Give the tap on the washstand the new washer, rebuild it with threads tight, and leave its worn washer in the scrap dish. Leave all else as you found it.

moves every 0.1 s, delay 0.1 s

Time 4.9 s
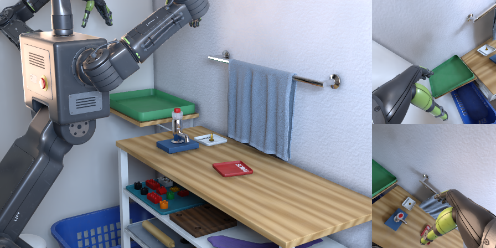C516 R494555744501600499580500560096t515488623i521606624m504606625r487607622l472604602e504530662 L411562821501600499419500441096t515512623i521394624m504394625r487393622l472396602e334559788

Lr500502500
Li501500500m501500500r500520501l501508504
Li502500500m502500500r501551487l503537506
Li502500500r502562457l507561486
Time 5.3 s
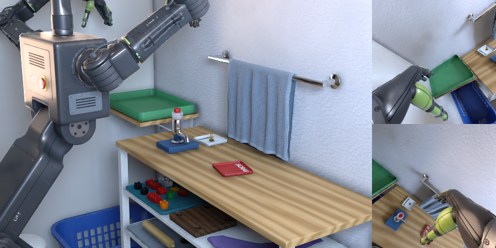C516 R494555744501600499580500560096t515488623i521606624m504606625r487607622l472604602e504530662 L411562821501600499419500441096t515512623i522395624m505394625r488419621l473409608e334559788

Lr502541448l506553460
Lr502514463l504526456
Lr501501487l500503474
Ll500500492
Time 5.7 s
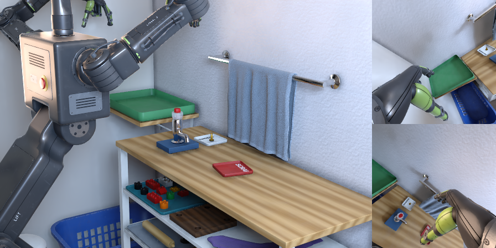C516 R494555744501600499580500560096t515488623i521606624m504606625r487607622l472604602e504530662 L411562821501600499419500441096t515512623i523394624m506394625r490460570l478462565e334559788

Lr500500496l501499495
Rr500499500
Ri501500500m501500500r500480501l501492504 Lr500500498l500499497
Ri502500500m502500500r501448487l503463506 Lr500500499l500500499
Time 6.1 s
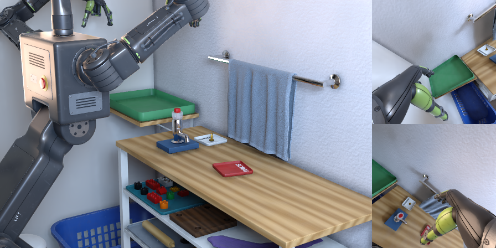C516 R494555744501600499580500560096t515488623i521606624m504606625r487601622l472603603e504530662 L411562821501600499419500441096t515512623i523394624m506394625r490460566l479461560e334559788

Ri502500500r502438457l507439486
Rr502459447l506447460
Rl504474456
Rr501499488l500497475
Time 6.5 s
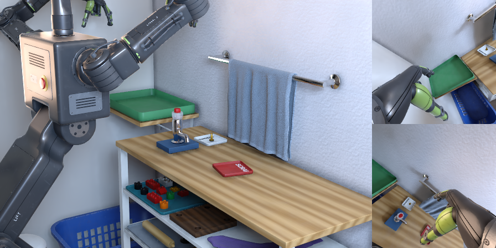C516 R494555744501600499580500560096t515488623i523606624m506606625r490540571l479538571e504530662 L411562821501600499419500441096t515512623i523394624m506394625r490460566l479461559e334559788

Rr501500498l500500492
R500500498t500504501i500495501m500495500r500500497l501501495
R503503493
R506507487501501501500t500505501m500495500
